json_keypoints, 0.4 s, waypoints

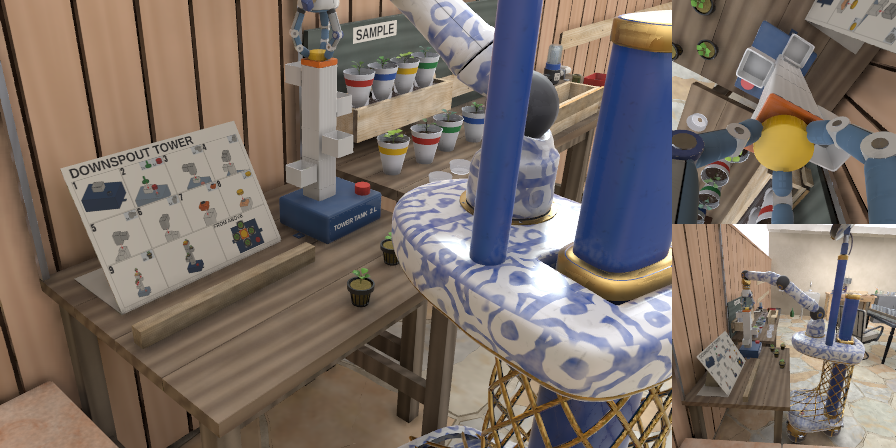R 632 52 424, 2 -2 -100, 96 30 2, 42, tips 0 -28 145, 23 15 144, -28 14 146. Base. Camera -640 733 710, 78 -44 -45, -49 -87 0
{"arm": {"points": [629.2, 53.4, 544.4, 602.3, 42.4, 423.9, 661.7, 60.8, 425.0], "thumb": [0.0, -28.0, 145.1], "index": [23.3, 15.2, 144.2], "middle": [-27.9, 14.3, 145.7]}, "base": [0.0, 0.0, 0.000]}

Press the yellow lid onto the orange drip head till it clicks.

{"arm": {"points": [629.5, 52.3, 551.7, 609.5, 43.9, 431.4, 654.5, 58.0, 432.1], "thumb": [0.0, 2.2, 129.5], "index": [-11.1, -5.6, 121.6], "middle": [11.7, -7.4, 120.0]}, "base": [0.1, 0.0, 0.000]}
